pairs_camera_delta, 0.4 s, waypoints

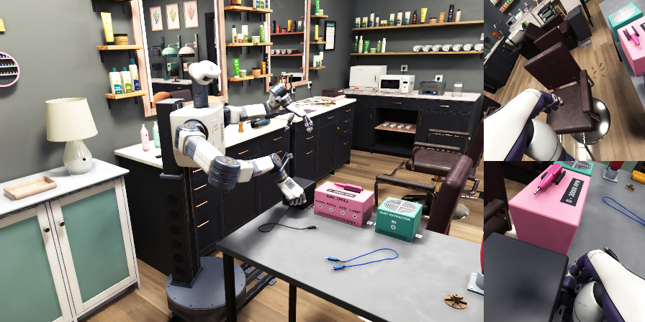R 241 184 1483, 17 74 65, 72 36 -60, 0, tips 13 35 105, 18 56 109, 6 45 63, -10 43 56, -22 42 51. L 284 -155 1710, 3 95 32, -96 -5 26, 96, tips 15 12 123, 21 -106 124, 4 -106 125, -13 -107 122, -28 -104 102. Camera 693, -3 -95 -32

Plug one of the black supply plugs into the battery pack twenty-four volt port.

R: position x=+0 y=+0 z=+0 rotation rx=+0.2 ry=-0.7 rz=-0.3 thumb thumb_x=+6 thumb_y=+14 thumb_z=-7 index index_x=+4 index_y=-16 index_z=-11 middle middle_x=+0 middle_y=+0 middle_z=+0 ring ring_x=+0 ring_y=+0 ring_z=+0 little little_x=+0 little_y=+0 little_z=+0 | L: position x=+2 y=+0 z=+3 rotation rx=-0.1 ry=-0.1 rz=+0.1
